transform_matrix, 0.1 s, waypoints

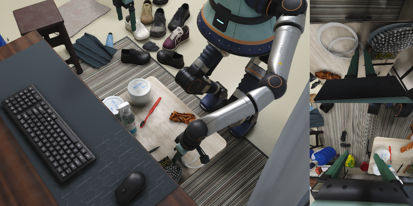R 438 -236 863, 0 0 -100, 0 100 0, 80. L 602 261 619, 15 -23 -96, 99 9 14, 14. Camera 999 694 1750, -35 -49 -80, -77 63 -4
right matrix: -1.000 0.000 0.000 0.438 0.000 1.000 0.000 -0.236 0.000 0.000 -1.000 0.863; gripper: 0.080
left matrix: -0.057 0.986 0.154 0.602 0.968 0.093 -0.234 0.261 -0.245 0.136 -0.960 0.619; gripper: 0.014

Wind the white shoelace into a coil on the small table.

left matrix: -0.042 0.987 0.156 0.601 0.968 0.079 -0.238 0.260 -0.248 0.141 -0.959 0.620
